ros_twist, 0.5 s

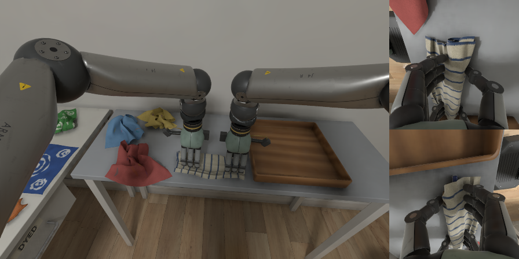R 582 -92 23, -2 0 -100, -100 6 2, 38, tips 0 -30 145, 23 26 147, 0 26 146, -23 28 147. L 591 55 22, -2 1 -100, 100 -6 -2, 37, tips 0 30 145, 23 -22 146, 0 -25 147, -23 -26 147. Base. Camera 140 7 551, 75 7 -66, 9 -100 0

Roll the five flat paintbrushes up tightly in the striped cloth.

right_twist: {linear: {x: 0.000, y: -0.001, z: 0.011}, angular: {x: 0.00, y: 0.00, z: 0.00}}
right_gripper: {position: 0.022}
right_thumb: {thumb_x: 0.000, thumb_y: 0.005, thumb_z: -0.002}
right_index: {index_x: 0.000, index_y: -0.002, index_z: -0.002}
right_middle: {middle_x: 0.000, middle_y: -0.002, middle_z: 0.000}
right_ring: {ring_x: 0.000, ring_y: -0.002, ring_z: -0.001}
left_twist: {linear: {x: 0.001, y: 0.001, z: 0.010}, angular: {x: 0.00, y: 0.00, z: 0.00}}
left_gripper: {position: 0.021}
left_thumb: {thumb_x: 0.000, thumb_y: 0.000, thumb_z: 0.000}
left_index: {index_x: 0.000, index_y: 0.000, index_z: 0.000}
left_middle: {middle_x: 0.000, middle_y: 0.000, middle_z: 0.000}
left_ring: {ring_x: 0.000, ring_y: 0.000, ring_z: 0.000}
cmd_vel: {linear: {x: 0.000, y: 0.000}, angular: {z: 0.000}}
